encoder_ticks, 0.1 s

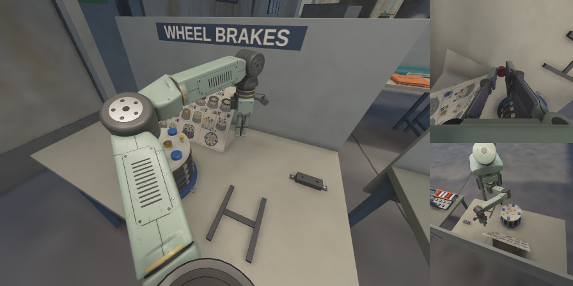R joints -27 113 83 86 67 98 36, 728 -180 152, 0 0 -100, -99 14 0, 16. Torso joints 621. Base. Head -8 40. Camera 240 -11 510, 76 -10 -64, -13 -99 0
1739,3339,2995,3032,2808,3158,2454,16,621,0,0,2048,1960,2503

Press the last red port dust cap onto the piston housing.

1649,3345,2967,3053,2799,3175,2489,13,621,0,0,2048,1960,2503
